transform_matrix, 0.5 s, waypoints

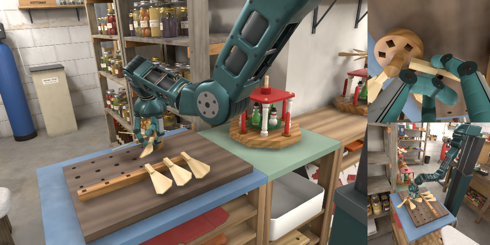R 532 170 862, 2 7 -100, -82 57 2, 22, tips 0 29 107, 11 6 153, -14 8 154. Base. Camera -216 317 1213, 88 -30 -36, -35 -94 -6
matrix: -0.566 -0.825 0.018 0.532 -0.822 0.565 0.065 0.170 -0.064 0.022 -0.998 0.862; gripper: 0.022; thumb: 0.000 0.029 0.107; index: 0.011 0.006 0.153; middle: -0.014 0.008 0.154
base: 0.000 0.000 0.000

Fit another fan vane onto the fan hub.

matrix: -0.836 -0.548 0.041 0.541 -0.546 0.836 0.056 0.183 -0.065 0.025 -0.998 0.862; gripper: 0.008; index: 0.001 0.000 0.148; middle: -0.003 0.002 0.149
